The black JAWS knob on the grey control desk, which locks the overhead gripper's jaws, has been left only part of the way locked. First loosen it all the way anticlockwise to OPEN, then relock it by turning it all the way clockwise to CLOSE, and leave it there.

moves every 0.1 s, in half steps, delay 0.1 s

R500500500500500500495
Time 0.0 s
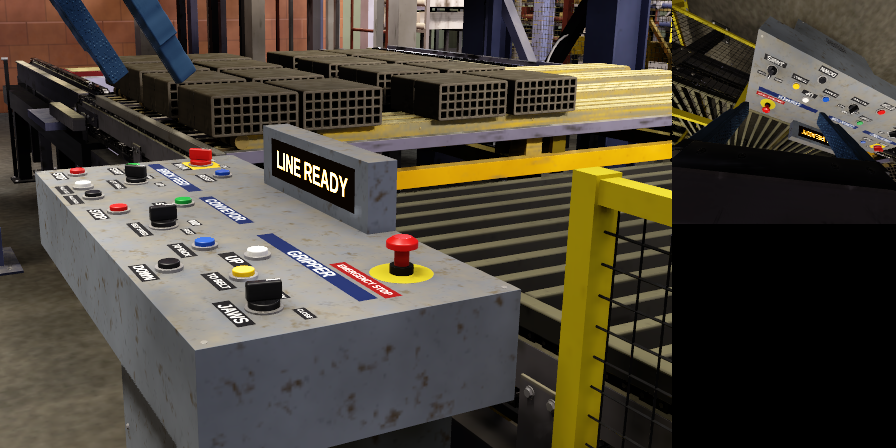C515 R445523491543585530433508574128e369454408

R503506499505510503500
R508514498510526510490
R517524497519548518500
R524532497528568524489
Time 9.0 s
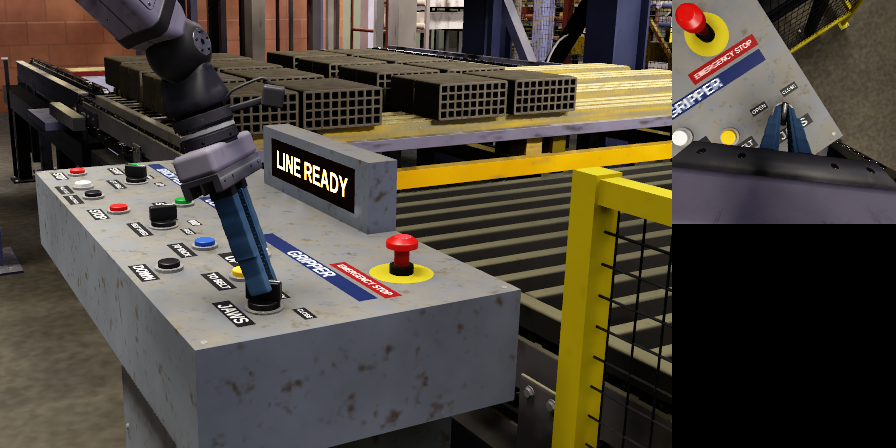C515 R475584491531595491473500404012e409473451

R500500500500508500500
R500500500500506500500
hold
hold
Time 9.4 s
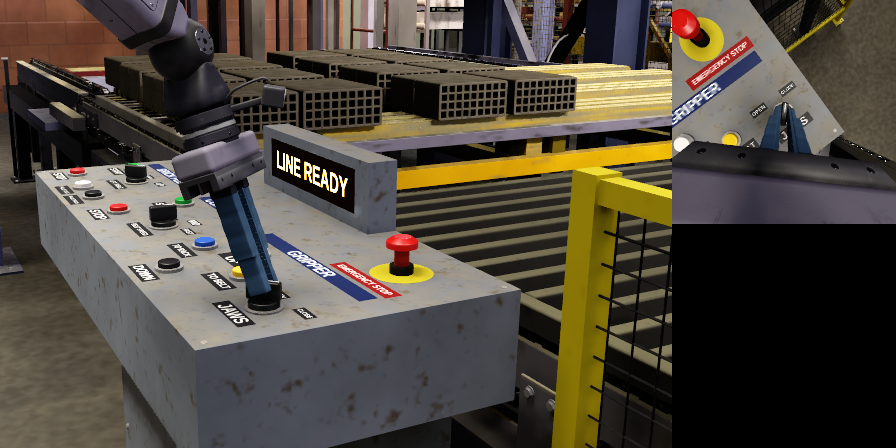C515 R475584491531595490469500405012e409473452

hold
R500500500500504500533
hold
hold
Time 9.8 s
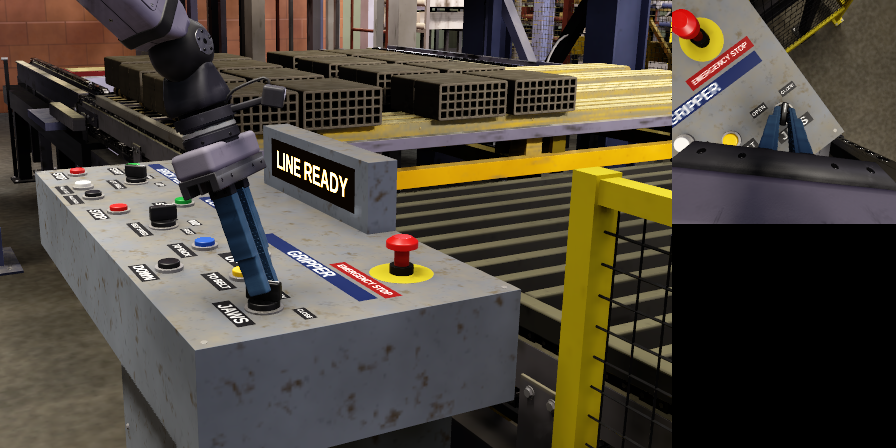C515 R475584491531595490468500405030e409473452

hold
R497492501500500500512
R493476500
R481458499500500500526
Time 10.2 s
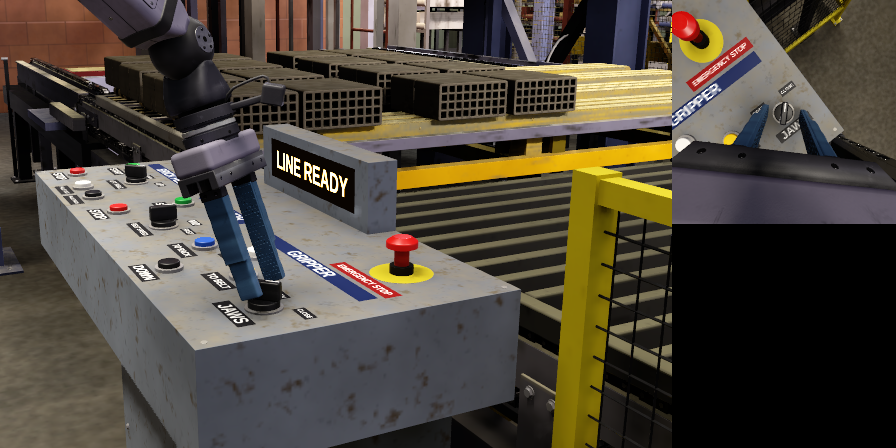C515 R474583491531595489468500405057e409473451

R471440497
R462428491500502500531
R456422482
R451428476500500500515
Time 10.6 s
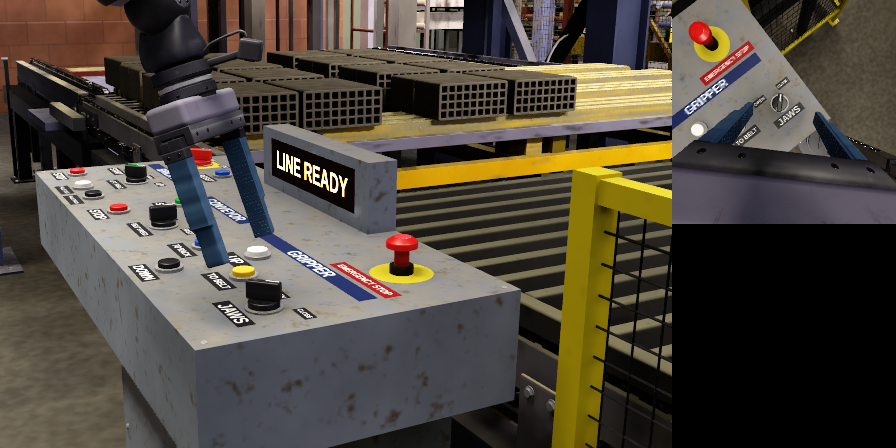C515 R468570490531595490467500406114e402467447

R452438475
R459452475499500502500
R470466480
R482480488
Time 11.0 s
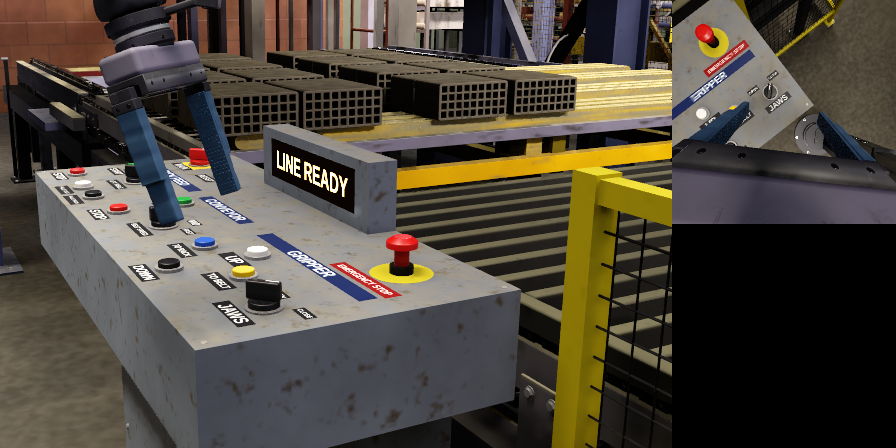C515 R458557485531595490467501405128e393459437

hold
hold
hold
hold
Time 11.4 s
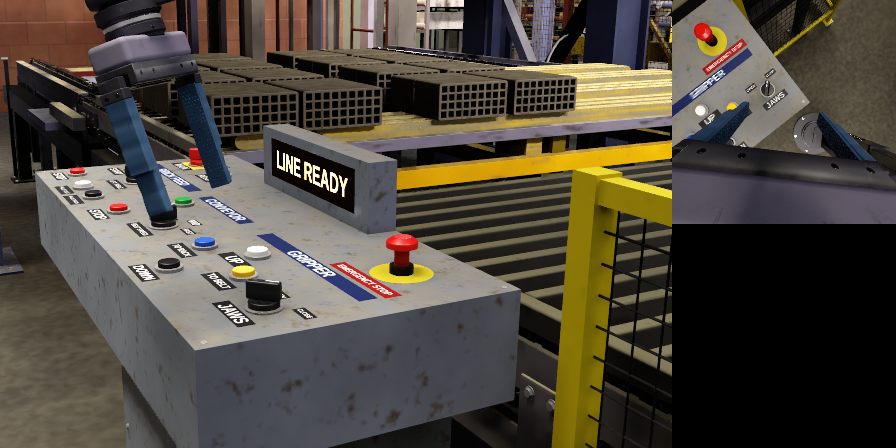C515 R457555484531595489467500405128e391458435

hold
hold
hold
hold
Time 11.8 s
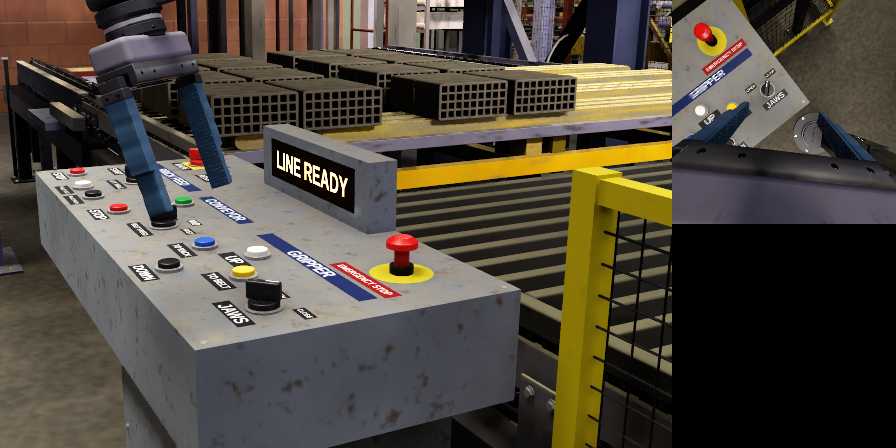C515 R457555484530595489467500405128e391458435

hold
hold
hold
hold
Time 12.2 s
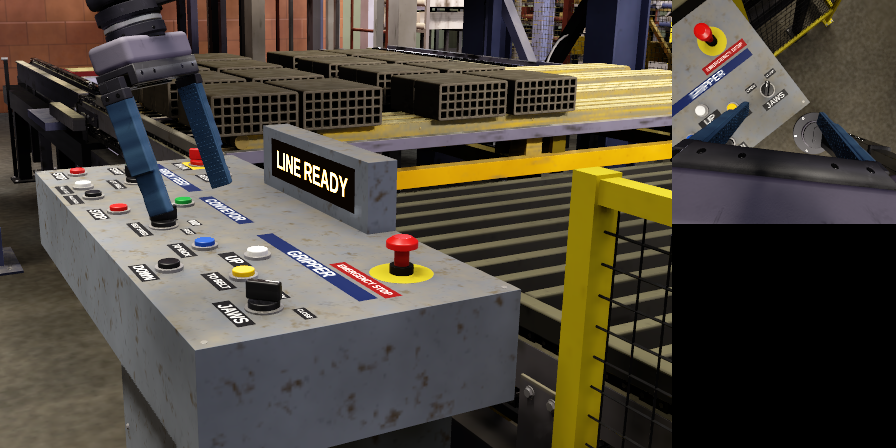C515 R457555484530595489467500405128e391458435

done
